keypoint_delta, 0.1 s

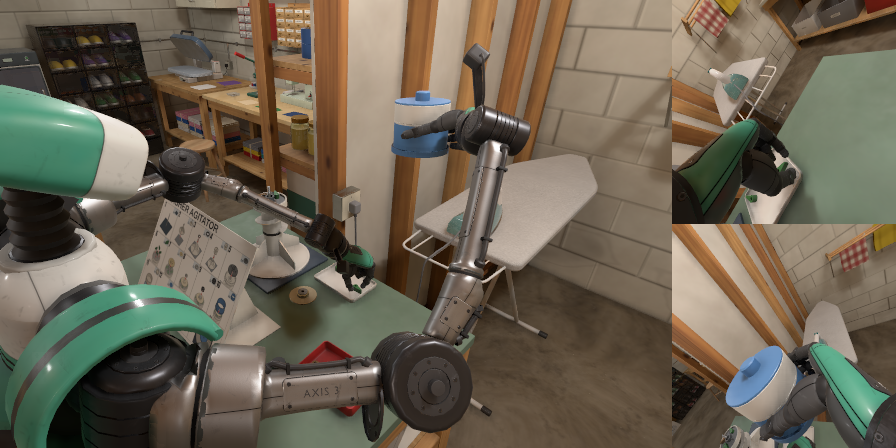R 172 215 725, -60 37 71, 76 1 64, 91, tips 15 -11 123, 20 96 126, 3 95 126, -13 93 122, -28 94 107. L 56 659 818, -5 99 13, -93 0 -35, 8, tips 15 -30 124, 15 -63 126, 6 -44 74, -10 -40 66, -22 -39 59. Base. Camera 738, 0 50 87, 100 0 0

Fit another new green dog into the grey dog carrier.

R500500500511499510488499490t500535504i500480501m501488499r500496500l500501500 L503501542495499502502499508t500500500i500500499m500500500r500500499l501500500
